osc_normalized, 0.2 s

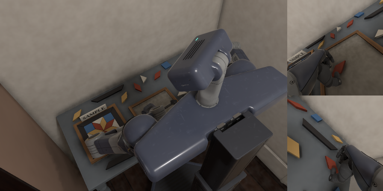R 473 -486 30, 0 0 -100, 99 13 0, 23, tips 16 20 107, 16 74 108, 6 43 74, -10 40 66, -21 39 60. L 338 16 36, 0 -13 -99, -100 -5 1, 21, tips 17 -22 107, 17 -72 107, 6 -44 74, -10 -41 64, -21 -39 58. Base. Camera -238 335 1133, 54 -25 -81, -52 -85 -8

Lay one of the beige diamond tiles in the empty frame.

[0.000, 0.000, 0.000, 0.000, 0.000, 0.000, 0.51, 0.000, 0.000, 0.000, 0.000, 0.000, 0.000, 0.000, 0.000, 0.000, 0.000, 0.000, 0.000, 0.000, 0.000, 0.000, 0.099, 0.131, 0.187, 0.016, 0.000, 0.103, 0.51, 0.000, 0.016, 0.000, 0.000, -0.007, 0.000, 0.000, 0.000, 0.000, 0.000, -0.001, 0.008, -0.004, 0.000, 0.009, 0.000, 0.000, 0.000]
